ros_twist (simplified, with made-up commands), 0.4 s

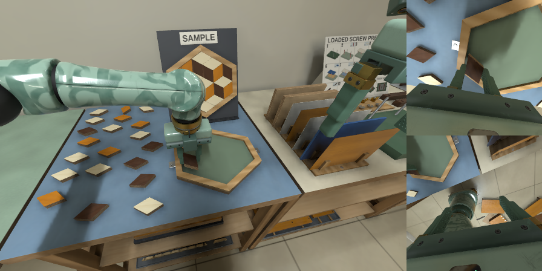R 379 -257 280, 0 0 -100, 0 -100 0, 110. L 513 13 63, 0 1 -100, 13 -99 -1, 37. Base. Camera 222 -6 421, 73 -5 -68, -7 -100 0

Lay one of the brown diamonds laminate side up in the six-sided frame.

right_twist: {linear: {x: 0.000, y: 0.000, z: 0.000}, angular: {x: 0.00, y: 0.00, z: 0.00}}
right_gripper: {position: 0.110}
left_twist: {linear: {x: 0.000, y: 0.008, z: -0.047}, angular: {x: 0.00, y: 0.00, z: 0.00}}
left_gripper: {position: 0.027}
cmd_vel: {linear: {x: 0.000, y: 0.000}, angular: {z: 0.000}}
